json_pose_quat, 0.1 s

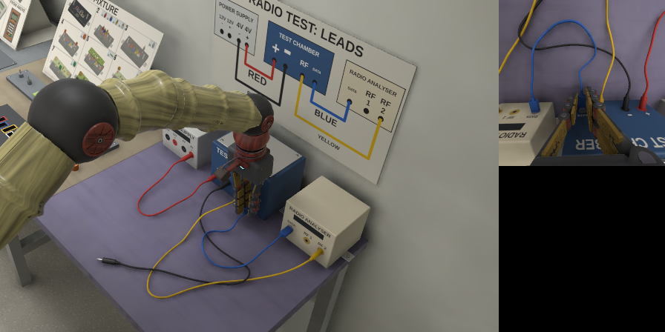R 739 69 52, 9 1 -100, -6 100 1, 16. Camera 100 -492 918, 56 50 -66, 72 -69 9
{"arm": {"position": [0.739, 0.069, 0.052], "rotation": [0.045, -0.029, 0.999, 0.006], "gripper": 0.016}}

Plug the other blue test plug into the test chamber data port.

{"arm": {"position": [0.746, 0.070, 0.053], "rotation": [0.050, -0.029, 0.998, 0.004], "gripper": 0.000}}
